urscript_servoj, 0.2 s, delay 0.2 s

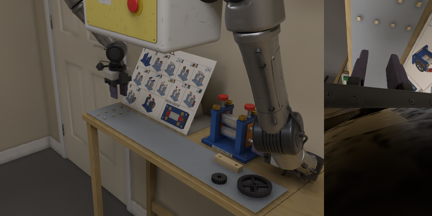R joints 13 9 -17 45 109 -84 60, 406 -85 60, 0 100 0, -100 0 7, 41. L joints 49 81 -110 109 52 -38 -43, 238 478 118, 0 0 -100, 100 -1 0, 34. Torso joints 625. Base. Camera -568 -680 668, 61 68 -40, 75 -67 1
servoj([0.2277, 0.1516, -0.3053, 0.7866, 1.8942, -1.4610, 1.0413]) # right
rq_move(143) # right
servoj([0.8514, 1.4221, -1.9197, 1.9083, 0.9115, -0.6605, -0.7425]) # left
rq_move(162) # left
set_torso([0.625])
set_base([0.000, 0.000, 0.0000])

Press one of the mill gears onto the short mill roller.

servoj([0.2201, 0.1409, -0.3083, 0.8015, 1.8875, -1.4468, 1.0482]) # right
rq_move(169) # right
set_base([0.000, 0.000, 0.0001])
